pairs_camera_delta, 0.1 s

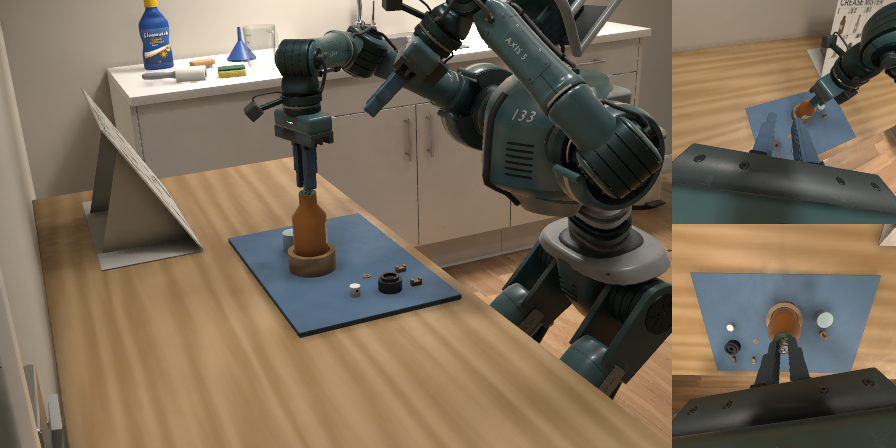R -51 -73 1410, 5 94 35, -58 -26 77, 13. L 58 -178 1230, -64 66 39, 15 -39 91, 23. Base. Camera 613, -6 -93 -36

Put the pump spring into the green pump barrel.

R: position x=+1 y=+12 z=+5 rotation rx=+0.5 ry=+0.1 rz=-0.2 grip=-5 | L: position x=-1 y=+1 z=+0 rotation rx=+0.0 ry=+0.0 rz=-0.1 | base forward=+0 left=+0 turn_left=+0.0
